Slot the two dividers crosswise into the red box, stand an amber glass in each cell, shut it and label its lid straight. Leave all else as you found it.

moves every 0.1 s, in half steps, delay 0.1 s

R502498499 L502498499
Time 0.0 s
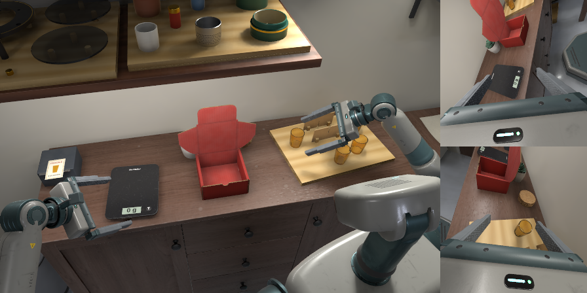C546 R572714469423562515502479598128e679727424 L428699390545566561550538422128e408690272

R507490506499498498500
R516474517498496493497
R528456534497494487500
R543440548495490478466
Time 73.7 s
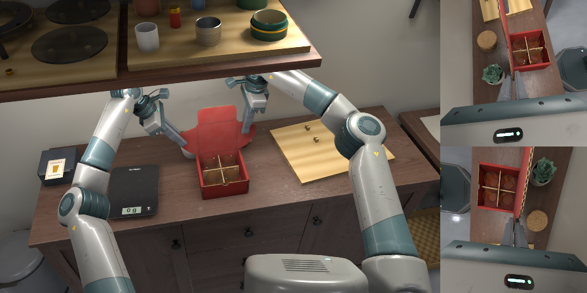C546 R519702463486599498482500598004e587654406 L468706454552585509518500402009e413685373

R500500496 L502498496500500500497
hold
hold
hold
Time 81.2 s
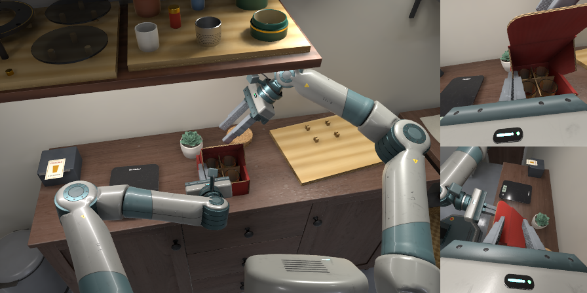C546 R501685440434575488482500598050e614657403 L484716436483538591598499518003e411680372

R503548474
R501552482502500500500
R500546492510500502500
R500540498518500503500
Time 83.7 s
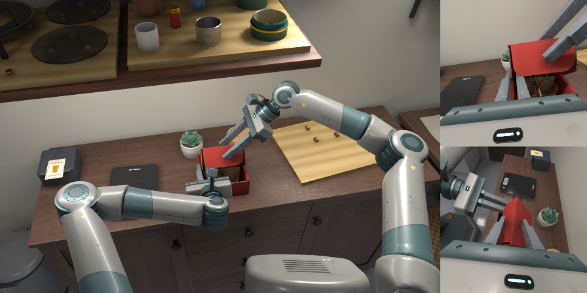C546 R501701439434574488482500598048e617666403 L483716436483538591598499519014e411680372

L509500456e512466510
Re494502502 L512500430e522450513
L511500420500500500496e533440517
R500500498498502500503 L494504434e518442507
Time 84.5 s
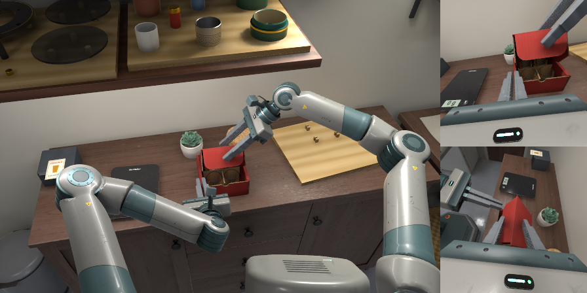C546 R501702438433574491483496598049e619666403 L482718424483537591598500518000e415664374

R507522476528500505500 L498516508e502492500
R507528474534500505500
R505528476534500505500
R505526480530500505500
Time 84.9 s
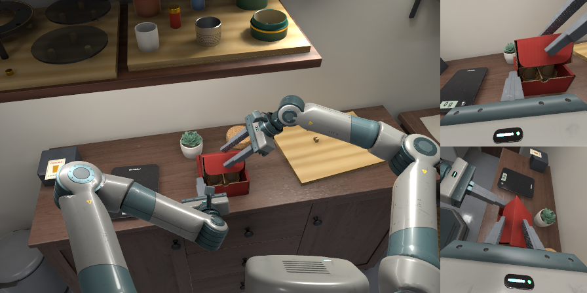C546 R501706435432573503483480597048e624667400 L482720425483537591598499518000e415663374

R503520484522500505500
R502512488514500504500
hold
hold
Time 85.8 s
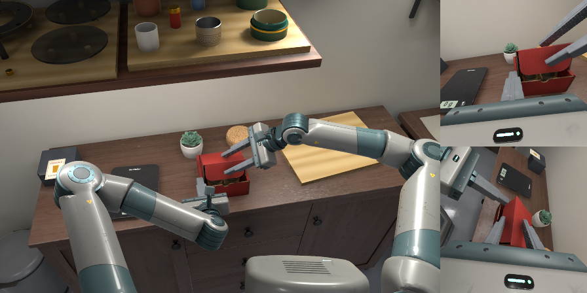C546 R502710432429569515484463592049e631669398 L482720425483537591598499518000e415663374

R504520488520500503500e514510494
R502516490516498503500e514504494
R502512492e510504496
R502504494498500500500e500502500
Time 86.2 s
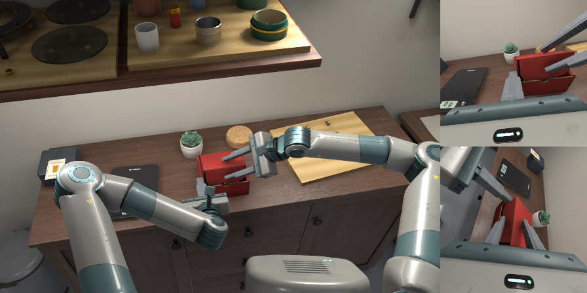C546 R502713431428566522485454588049e633670397 L482720425483537591598499518000e415663374

R500498494486500496500
R500496496472500493500 L500496498
R500494496464500491500 L496490496
R500500494458500491500 L474474487500500502500
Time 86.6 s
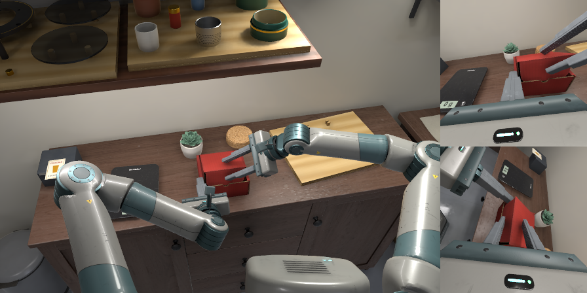C546 R503713430430570513483466592048e631669397 L482720425483538591598499518000e415663374

R502510490456500491503 L445460476498502504500
R502520486454500492500 L413456471496506514500e408450431
R500524486454500492500 L391462474495512522500e389440406
R500526488454500492500 L379474482493516530500e382444388
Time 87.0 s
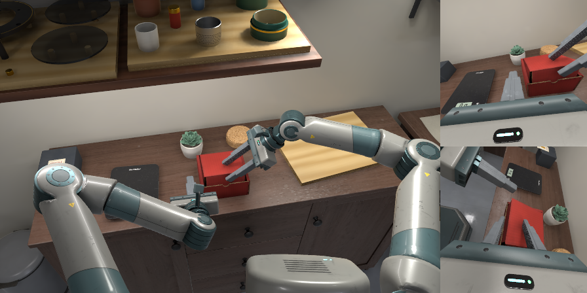C546 R503715429433574497483488598051e628670399 L472714422484538591599504516000e407658368

R498528492456500491500 L376484488489518536500e382460376
R498524494462500493500 L374490492489520538500e381496364
R498518498470500495500 L376492494487520540500e377532354
R500510498482500497500 L374494494489520540500e383554346
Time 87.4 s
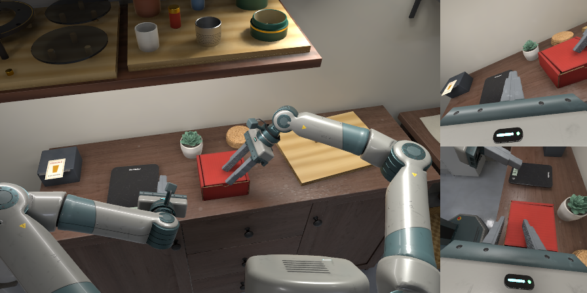C546 R503719428436573477483516597051e620675402 L448712420485540590596528503000e381652342

R500504498 L374494494489520540500e403558347
R500490498 L374492496489520540500e421546351
R500478498 L376490496489520542500e439534362
R500462498 L376490496489520542500e452534370
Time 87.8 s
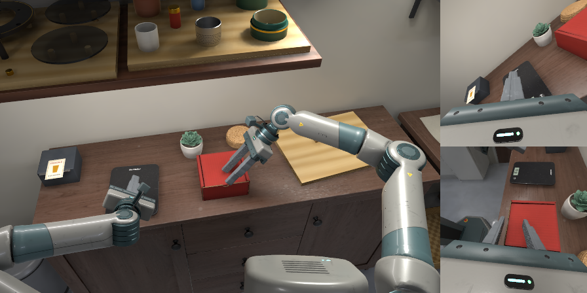C546 R503719428437573474483520597051e619676403 L429711420486543589588547491000e369659322

R502454498 L376492494489520542500
R502464498 L376492494489522540500
L376492494489522540500
L376492494489520540500
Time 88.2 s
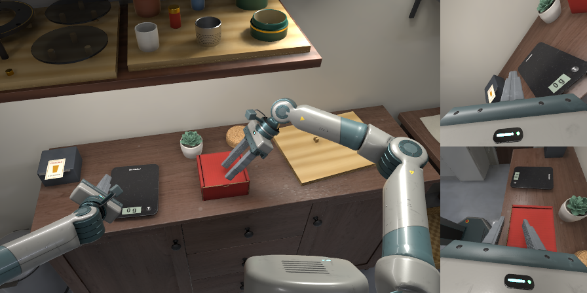C546 R503713428437573474483519597051e619672403 L408710419486545588572566477000e361664300

L376492496489520542500
L376490496489520542500
L378492496489520542500
L382496500489520540500
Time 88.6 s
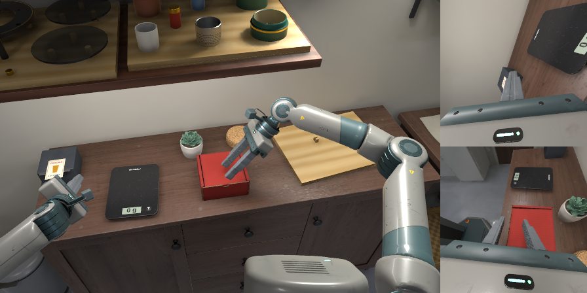C546 R503713428437573474483520597051e619672403 L383709419486547587548580464000e359669282

L392506506489520540519
L411522521489520542500
L429536532489520540521
L455544537491516534500
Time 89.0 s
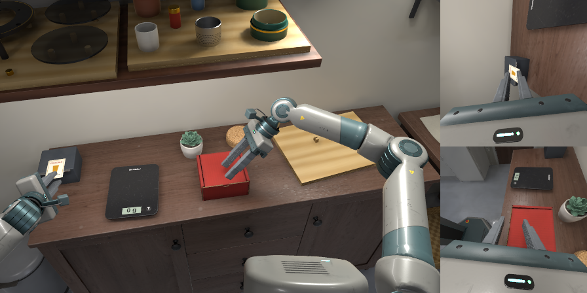C546 R502713428437573474483519597051e619672403 L367712422485549586523586454031e359670281

L475540535493512526500
L491528522497506516500
hold
hold
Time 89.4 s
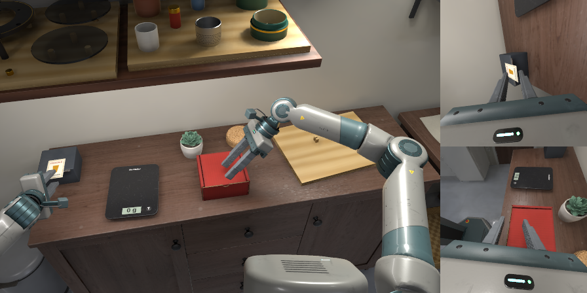C546 R503713428437573474483520597051e619672403 L363718427484550585510586451031e359669286

L502496498500500502500
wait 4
R504498500 L504494498
hold
hold
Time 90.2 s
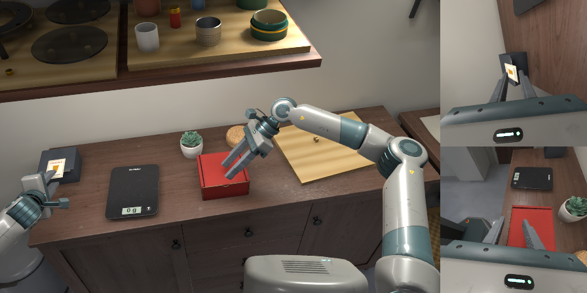C546 R503713428437573474483520597051e619672403 L363718427483550585510587451031e359669287

hold
hold
L492504510
L483510523
L479516535
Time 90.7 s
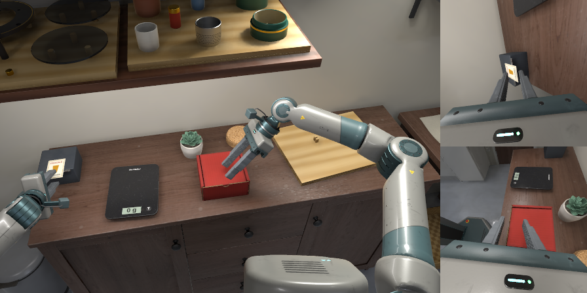C546 R503713428437573474483520597051e619672403 L363718428483550585510587451031e360669288

L483520539
L487518536
L493514530500500500496
L495504520
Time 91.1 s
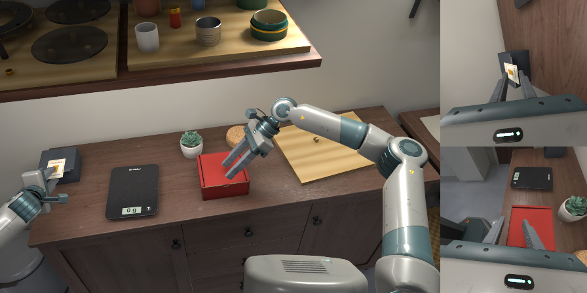C546 R503713428437573474483520597051e619672403 L360722434483550585510586451031e360668294

L500496510
L500492502500500500496
hold
L502496498500500500496
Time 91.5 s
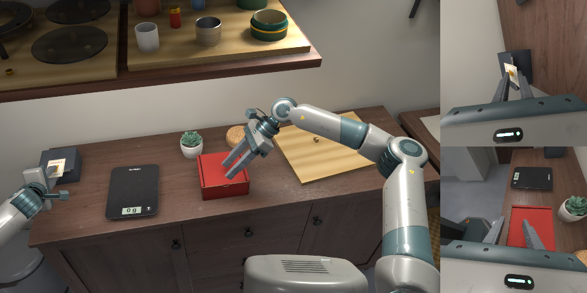C546 R503713428437573474483520597051e619672403 L359722436484550585510586451023e361668297

hold
L502498498500500500496
hold
L502496498500500500496
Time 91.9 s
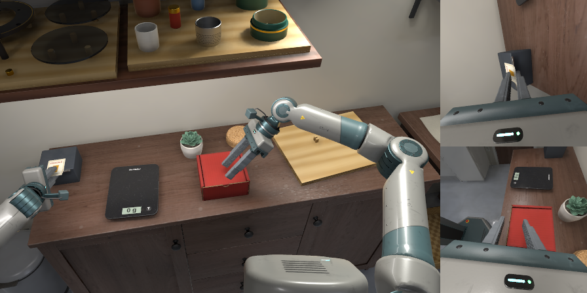C546 R503713428437573474483520597051e619672403 L359722436484550585510586451015e361668297

hold
L502494498500500500497
hold
L502490500502500502497
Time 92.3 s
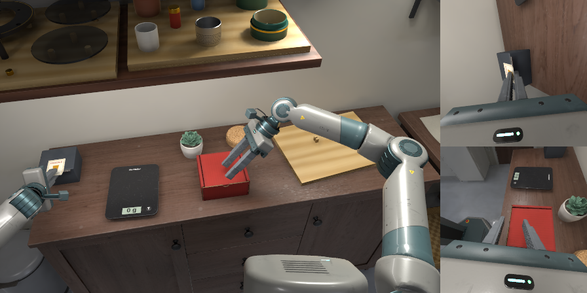C546 R503713428437573474483520597051e619672403 L359723436484551584510586450006e361668296

hold
hold
hold
R504500506502504498496 L504472498
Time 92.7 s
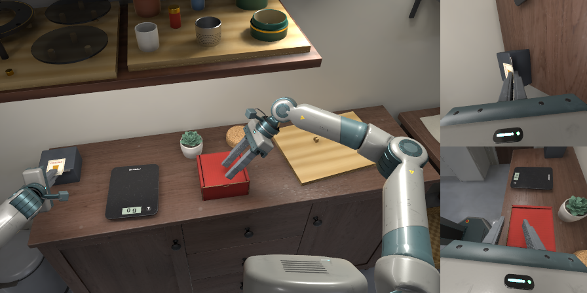C546 R503713428437573474483520597051e619672403 L359723436484551584510586450005e361668296

R506500514504508496500 L504450492502500500505
R509500526508512494496 L507422478
R511500534510516492500 L515416463500500500490
R511502540512518490496 L543418463
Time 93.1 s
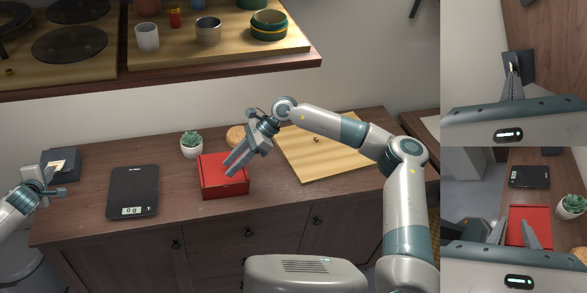C546 R504713431438575479488517598043e619670403 L359715434484550585510586451000e360666292

R511502544514520490500 L577428467
R513502544514520490496 L609450480
R513502544514520490500 L626468490
R513500544514520488496 L636480498e508476548
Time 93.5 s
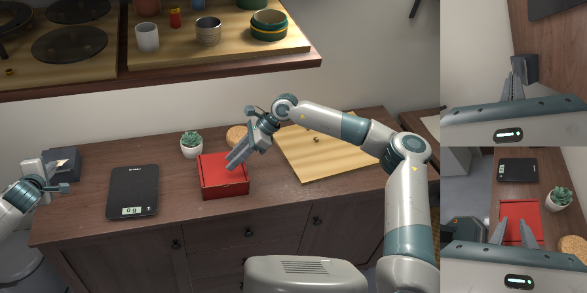C546 R505714439441580491500511599035e619666402 L372704429484550585510586451000e360665291

R513502544514520488500 L638486499e512470562
R513500544514518490496e490468498 L638486499500502500500e514466568
R515500540514518490500e490470498 L640486497e518466575
R513498534512516492496 L640484499e525466587
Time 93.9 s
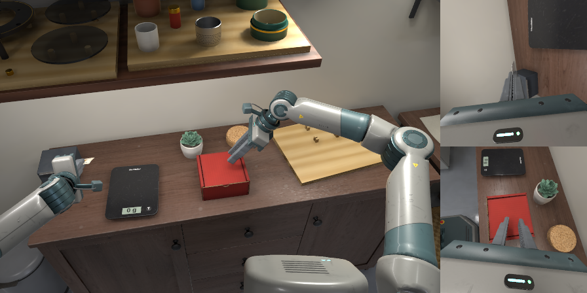C546 R507715446446584504512503599027e618660402 L395702429484550585509586451000e362660301

R511498526510512492500 L640486499e531462595
R507498516506508496496 L640486499e539462605
L640486499e546456607
R502500502502502500496 L640486497500502500500e556458612
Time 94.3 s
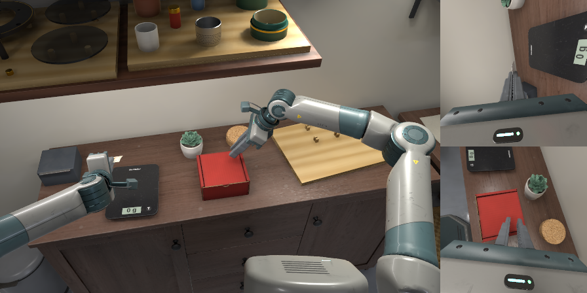C546 R509715451450586512518497598019e617658402 L419700429484550585509586450000e368653318

L640486499e564456614
R502498498500500500496 L640488499e574460618
L640494499500502500500e586464619
R502498498500500500497 L640500501e596472621
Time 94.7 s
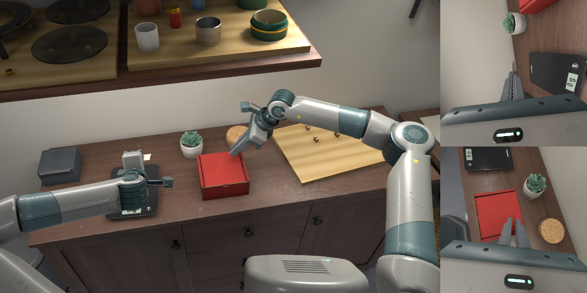C546 R509715451450586512519497598011e617658402 L442698429485550585509586450000e380646337

L638506503e604476619
R500498498500500500497 L638514505e612484616
L636522506e616494610
L634530506e621506604
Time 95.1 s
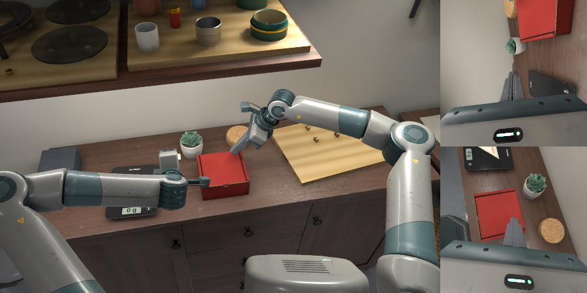C546 R509715451450586512519497598000e617658402 L466699430485550585509586450000e399642357

L632534508e625518598
L630538508502502500500e625522588
L626540508e623526578
L606534507
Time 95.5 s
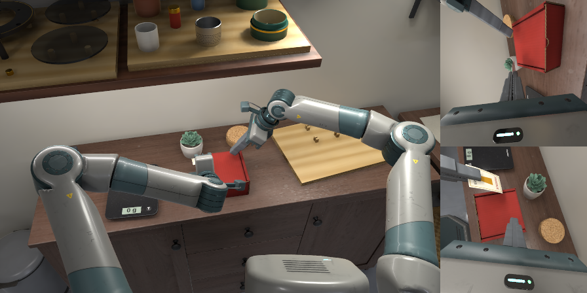C546 R509715451450586512519497598000e617658402 L488706432485550585508587451000e421645373

L582526503
R500498496 L548514500
hold
hold
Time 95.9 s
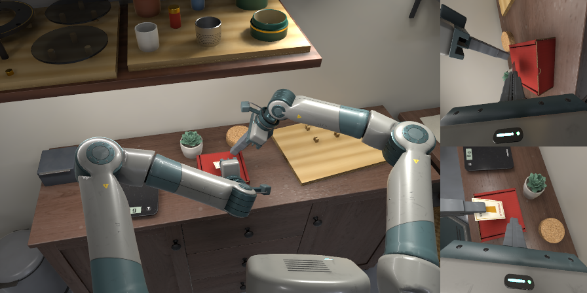C546 R509715451450586512519497598000e617658402 L502710433485550585508587451000e432648378

L500498498
hold
hold
hold
hold
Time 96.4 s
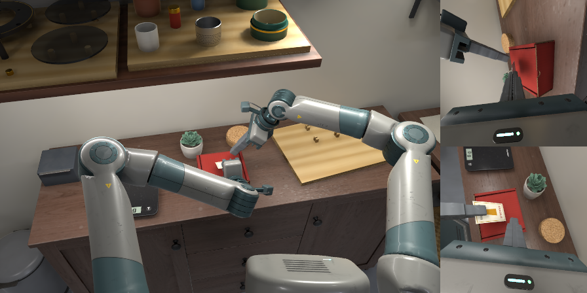C546 R509715451450586512519497598000e617658402 L502710433486550586508587451000e432648378

R496498496 L496500498
hold
hold
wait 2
R480498495 L496510504
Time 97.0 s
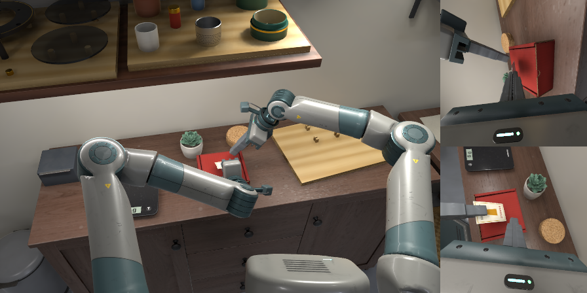C546 R509715451450586512519497598000e617658402 L502710433486550586508587451000e432648378

R462500493 L492522510
R442504490 L490532514
R436510488 L491534518
R450522490 L493532516
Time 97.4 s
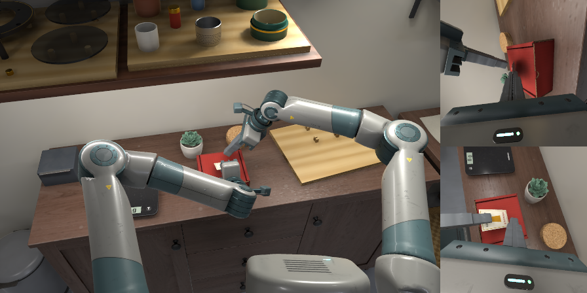C546 R501716450450586512519497598000e610658404 L501715435486550585508587451000e431651379

R470532491 L494528514
R488534496 L496520510
R496528496
R498516498
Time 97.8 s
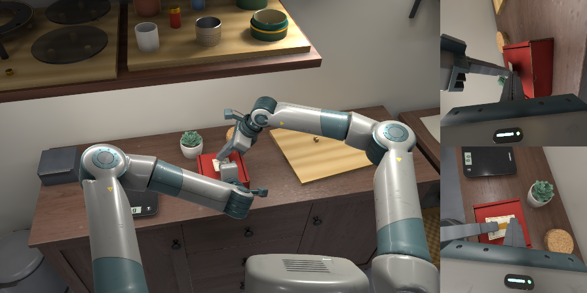C546 R497721449450586512519497598000e607660405 L500719438486550586508587451000e431655379

hold
R500506498
hold
hold
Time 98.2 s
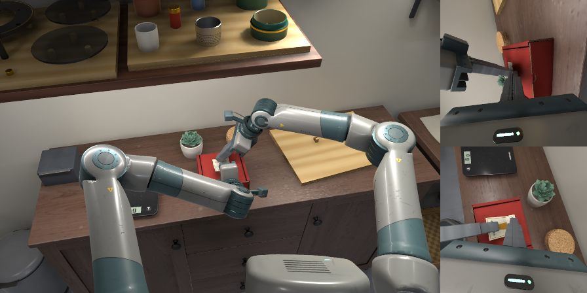C546 R497721449450586512519497598000e608661405 L500719438486550586508587451000e431655379

L500498496500500500513
hold
hold
hold
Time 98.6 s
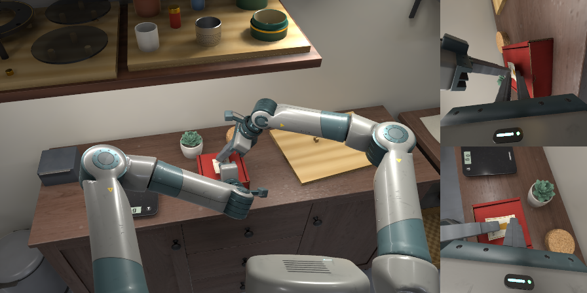C546 R497721449450586512519497598000e608661405 L500719437486550586508587451013e431655379

L500498492
L503498478
L507496460
L508494446e510496504
R500502498 L494486440e498486496
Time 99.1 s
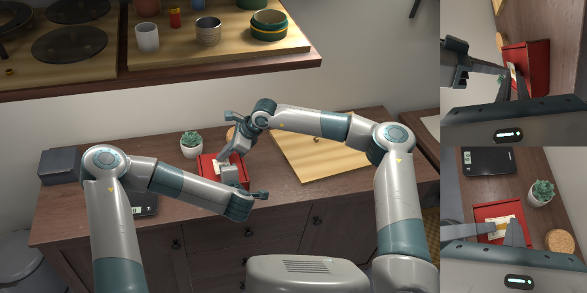C546 R497721449450586512519497598000e608661405 L500719434486550586508587451013e431655380

R500496498 L466472443500500500500e469476483
R502492488 L436460450500500500513e437468466
R505492470 L413450457e408460449
R505498462 L401448461500500500521
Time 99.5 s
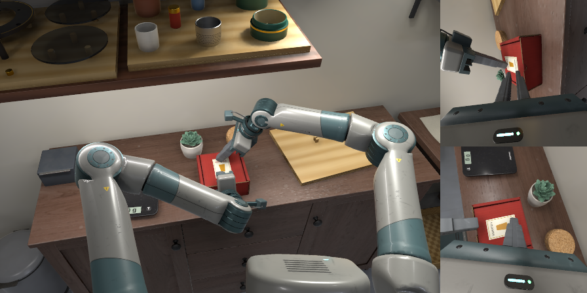C546 R497721449450586512519497598000e608660405 L496716425486550586508587451022e427651377

R503506470 L395444467
R502510486 L405452473500500500508
L421462481
R500502498 L448474488
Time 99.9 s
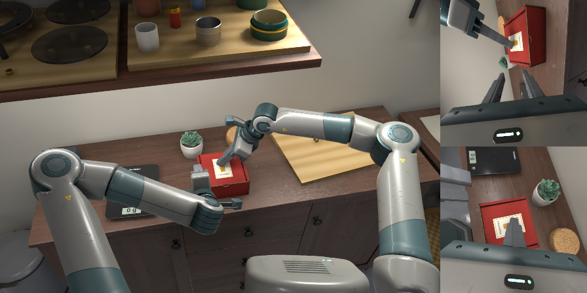C546 R497722444450586512519497598000e610660404 L478706419487550586508587451051e405644363

R502496498 L474486493
R504492488
R507492468 L498496498
R507496462
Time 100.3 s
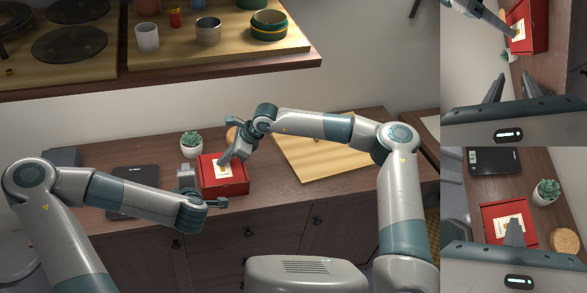C546 R498721443451586512519497598000e611659404 L473704418487550586508587451051e401644359

R505506470e508496498
R501512484
hold
R500502498
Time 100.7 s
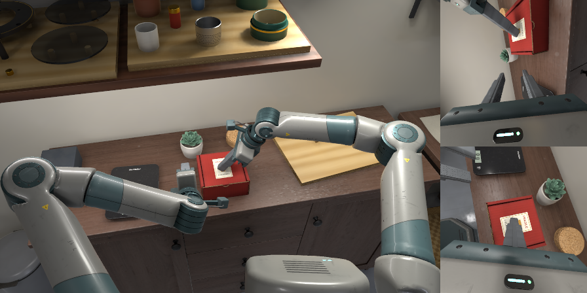C546 R498722439450586512519497598000e612658403 L473704418487550586508587451051e401644360

R500496498
R502492486
R505492468
R507498462
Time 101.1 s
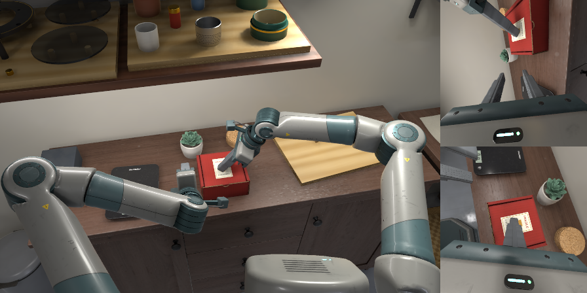C546 R498721437450586512519497598000e613658403 L472704418487550586508587451051e401644360

R507506472
R504510486
hold
R500506496
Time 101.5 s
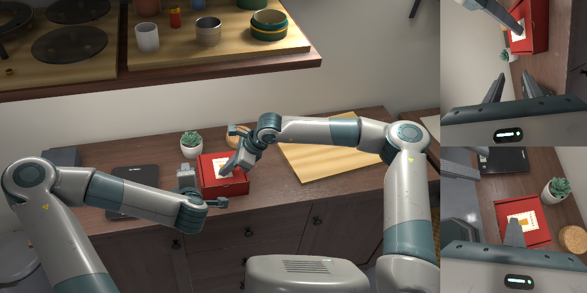C546 R499722434450586512519497598000e615658403 L473704418487550586508587451051e401644360

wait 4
L502498498
hold
hold
hold
R500488496
R504470496500500500510
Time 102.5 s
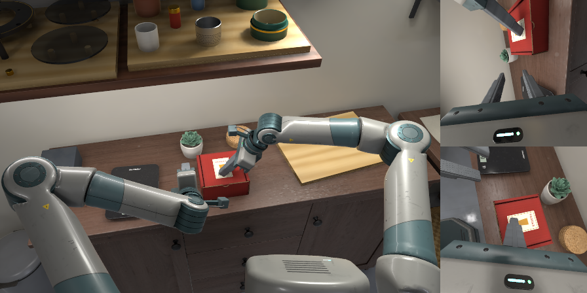C546 R499722434450586512519497598000e615658403 L473704418486550586508587451051e402644360

R520444493500500500500
R544430489500500500524
R571434482
R589444479500500500516e581478463 L502498498
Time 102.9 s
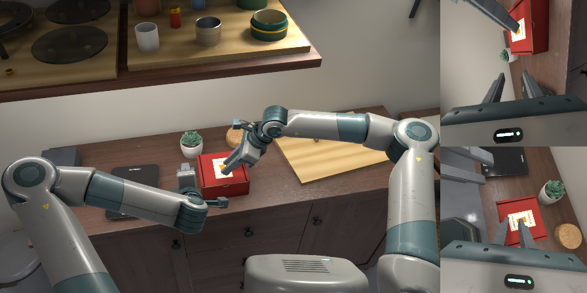C546 R505712432450586512519497598027e620653400 L473704418487550586508587451051e402644360

R599452479e585482459
R595456477500498500507
R579464479
R560474484
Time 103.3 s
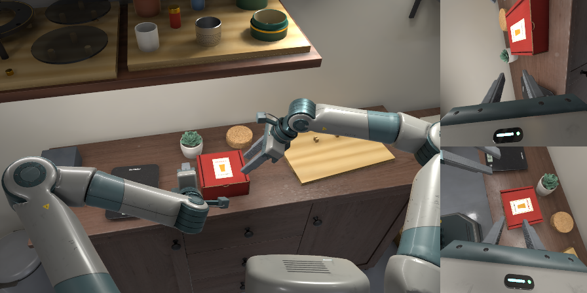C546 R521705429450586512518497598050e635651392 L473704418487550586508587451051e402644360

R534484491
R516492493498500498500
hold
R500498498
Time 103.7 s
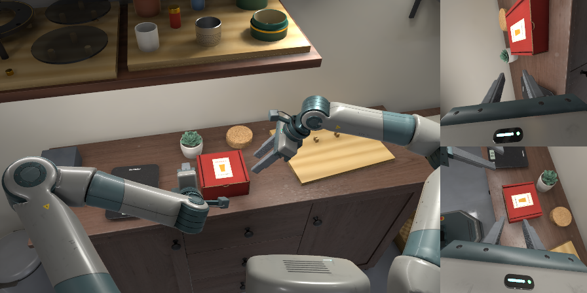C546 R526703428450586512518497598050e639651390 L473704418486550586508587451051e402644360

hold
hold
hold
hold
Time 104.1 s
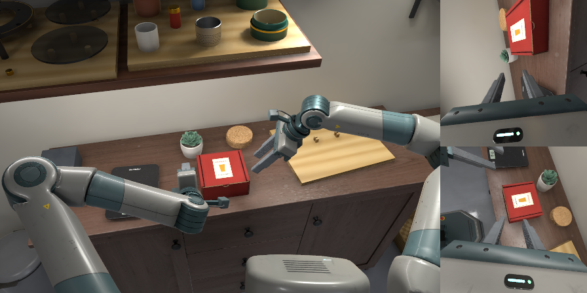C546 R526703428450586512518497598050e639650390 L473704418486550586508587451051e402644360

hold
hold
hold
hold
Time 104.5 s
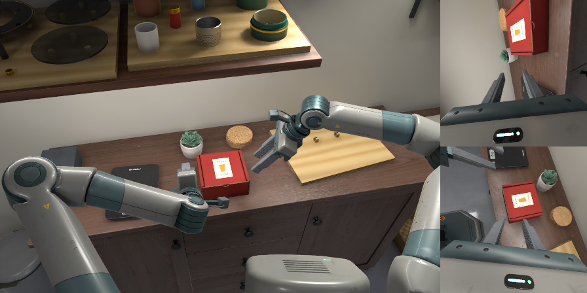C546 R526703428450586512518497598050e638650390 L473704418486550586508587451051e402644360

done
